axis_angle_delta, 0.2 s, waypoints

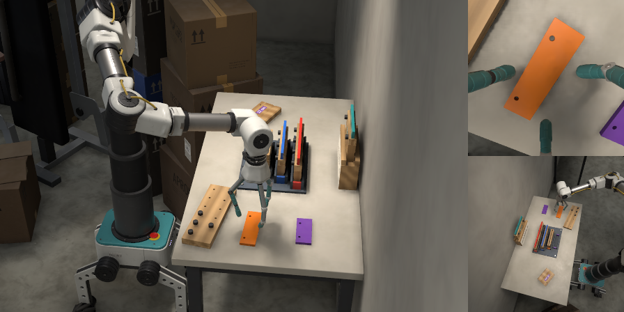R 533 -478 58, 0 0 -100, 100 -5 0, 79, tips 0 -46 199, 40 23 199, -40 23 199. Base. Camera 670 -2066 1381, -10 82 -57, 99 13 0

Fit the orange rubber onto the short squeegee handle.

position: 0.0 0.0 -0.5; rotation: 0.27 -0.96 0.00 0.5; gripper: 8.0; thumb: 0.0 0.0 0.0; index: 0.0 0.0 0.0; middle: 0.0 0.0 0.0
base: 0.0 0.0 0.0
